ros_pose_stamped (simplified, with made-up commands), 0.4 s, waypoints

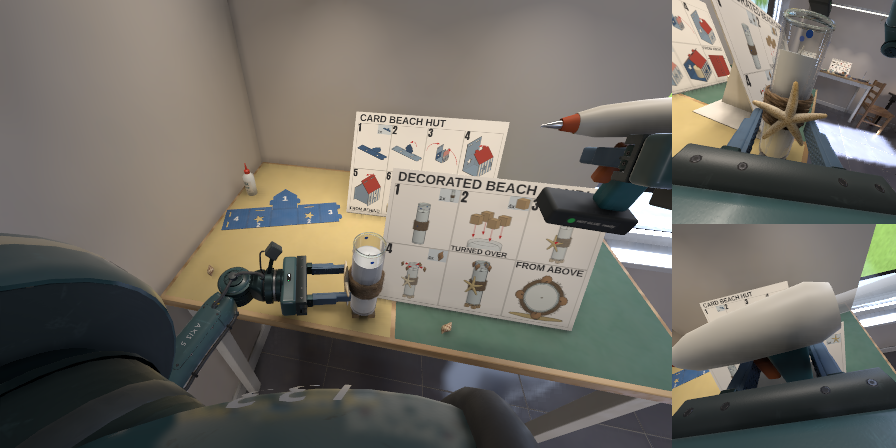R 538 -154 392, 87 24 -43, 26 -96 0, 55. L 394 163 105, 52 -86 -5, -86 -52 1, 56. Base. Camera 104 36 566, 65 32 -69, 44 -90 0
right_pose: {position: {x: 0.5385, y: -0.1540, z: 0.3923}, orientation: {x: -0.838, y: -0.113, z: -0.529, w: 0.070}}
right_gripper: {position: 0.0551}
left_pose: {position: {x: 0.3944, y: 0.1627, z: 0.1051}, orientation: {x: 0.633, y: -0.354, z: 0.598, w: 0.341}}
left_gripper: {position: 0.0560}
base: {forward: 0.0000, left: 0.0000, turn_left: 0.000}

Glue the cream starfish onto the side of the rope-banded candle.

right_pose: {position: {x: 0.5378, y: -0.1539, z: 0.3928}, orientation: {x: -0.837, y: -0.111, z: -0.531, w: 0.072}}
right_gripper: {position: 0.0526}
left_pose: {position: {x: 0.3953, y: 0.1610, z: 0.1051}, orientation: {x: 0.634, y: -0.352, z: 0.597, w: 0.343}}
left_gripper: {position: 0.0333}
base: {forward: 0.0002, left: -0.0003, turn_left: -0.001}
